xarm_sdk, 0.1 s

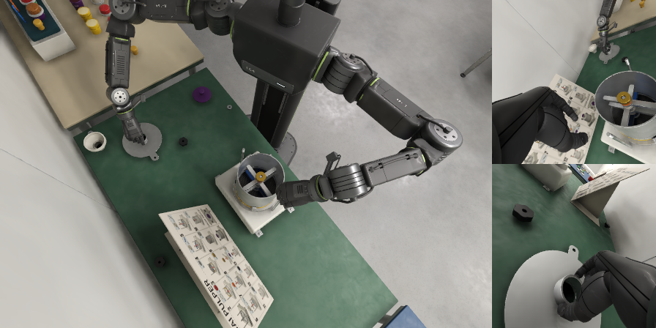R 441 -371 786, 0 0 -100, 62 79 0, 25, tips 12 13 104, 12 64 105, 6 37 59, -8 34 53, -18 33 48. L 458 238 1103, 0 0 -100, -50 87 0, 12, tips 13 -22 105, 13 -57 105, 5 -37 62, -9 -34 55, -18 -32 50. Base. Camera 711 188 1844, -35 -12 -93, -49 87 7
right.set_servo_cartesian([441.2, -370.6, 786.2, -179.8, 0.0, 142.0])
right.set_gripper_position(259)
right.move_thumb(12.3, 13.3, 104.4)
right.move_index(11.6, 64.1, 105.1)
right.move_middle(5.6, 36.8, 59.5)
right.move_ring(-8.2, 33.9, 52.8)
right.move_little(-17.7, 33.2, 47.9)
left.set_servo_cartesian([458.4, 238.3, 1102.8, 179.8, 0.1, -150.0])
left.set_gripper_position(123)
left.move_thumb(13.0, -22.3, 104.8)
left.move_index(12.7, -56.6, 104.9)
left.move_middle(5.2, -36.5, 62.3)
left.move_ring(-8.5, -33.6, 55.4)
left.move_little(-18.3, -32.4, 49.6)
base.move(0.0, 0.0, 0.0)

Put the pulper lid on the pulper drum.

right.set_servo_cartesian([441.8, -370.7, 787.5, -179.8, 0.0, 141.9])
right.set_gripper_position(100)
right.move_thumb(14.9, 44.1, 95.3)
right.move_index(16.4, 34.1, 95.2)
right.move_middle(5.6, 36.8, 57.1)
right.move_ring(-8.2, 33.9, 51.0)
right.move_little(-17.1, 33.3, 45.8)
left.set_servo_cartesian([458.6, 238.5, 1102.5, 179.8, 0.0, -150.0])
left.set_gripper_position(117)
left.move_thumb(13.1, -22.4, 104.8)
left.move_index(12.6, -56.3, 104.8)
left.move_middle(4.9, -36.3, 62.3)
left.move_ring(-8.6, -33.5, 55.4)
left.move_little(-17.8, -32.5, 48.9)
base.move(-0.1, 0.1, 0.0)
